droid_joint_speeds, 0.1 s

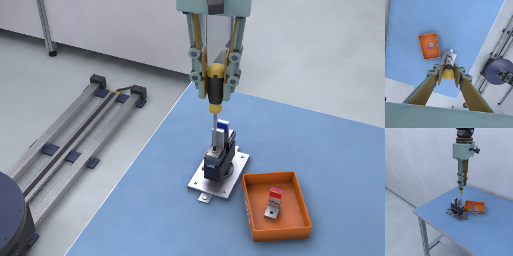R joints 3 45 73 0 63 -105, 957 -48 262, 0 1 -100, -98 -21 -1, 31. Torso joints 166. Camera 1257 -832 881, -31 69 -65, 92 40 -1

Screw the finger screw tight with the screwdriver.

[0.00, -0.02, 0.05, 0.00, -0.05, 1.60, 1.00, 0.000]
